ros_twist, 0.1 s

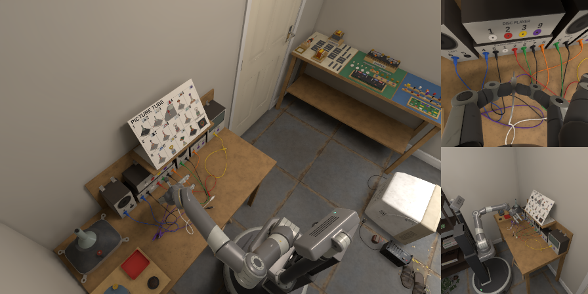R 645 234 185, 56 -15 -82, -22 -97 2, 4, tips 0 -16 158, 30 126 156, 0 11 161, -30 127 155. Camera 117 593 1460, 33 -49 -81, -77 -63 7

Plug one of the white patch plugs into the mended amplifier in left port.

twist: {linear: {x: 0.122, y: 0.010, z: -0.169}, angular: {x: 0.04, y: 0.00, z: 0.21}}
gripper: {position: 0.000}
thumb: {thumb_x: 0.000, thumb_y: 0.000, thumb_z: 0.000}
index: {index_x: 0.000, index_y: 0.000, index_z: 0.000}
middle: {middle_x: 0.000, middle_y: 0.000, middle_z: 0.000}
ring: {ring_x: 0.000, ring_y: 0.000, ring_z: 0.000}
